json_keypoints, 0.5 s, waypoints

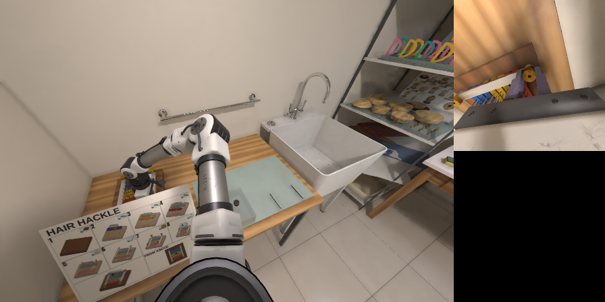R 697 263 825, 0 0 -100, -100 1 0, 24. Base. Camera 253 -15 1474, 74 -14 -66, -18 -98 0
{"arm": {"points": [697.0, 262.5, 944.7, 719.2, 262.7, 824.8, 675.1, 263.0, 824.7]}, "base": [0.0, 0.0, 0.000]}

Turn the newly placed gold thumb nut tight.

{"arm": {"points": [697.2, 262.8, 944.7, 725.0, 271.8, 824.6, 668.5, 254.3, 824.7]}}
